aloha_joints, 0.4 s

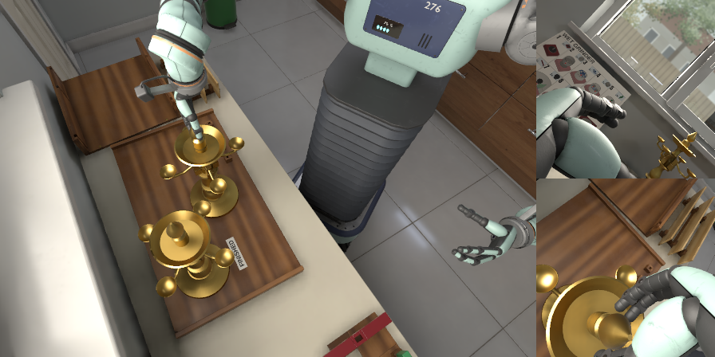R joints 80 58 -56 84 141 -141 -141, 540 -257 315, 25 40 -88, -47 -74 -47, 39, tips 13 14 104, 20 65 105, 5 65 105. L joints 5 80 -37 107 31 48 96, 415 292 249, 17 -98 9, -98 -18 -9, 81, tips 13 10 103, 18 -89 104, 3 -89 105. Torso joints 284. Camera 807 70 829, -43 -24 -87, -53 85 2
[0.080, 1.399, -0.643, 1.864, 0.549, 0.841, 1.669, 1.00, 0.013, 0.010, 0.103, 0.018, -0.089, 0.104, 0.003, -0.089, 0.105, 1.394, 1.015, -0.976, 1.460, 2.469, -2.467, -2.467, 0.48, 0.013, 0.014, 0.104, 0.020, 0.065, 0.105, 0.005, 0.065, 0.105, 0.284]

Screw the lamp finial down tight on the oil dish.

[0.080, 1.398, -0.643, 1.863, 0.548, 0.841, 1.669, 1.00, 0.013, 0.010, 0.103, 0.018, -0.089, 0.104, 0.003, -0.089, 0.105, 1.293, 0.972, -0.799, 1.469, 2.389, -2.595, -2.918, 0.49, 0.012, 0.013, 0.104, 0.020, 0.065, 0.105, 0.005, 0.065, 0.105, 0.284]
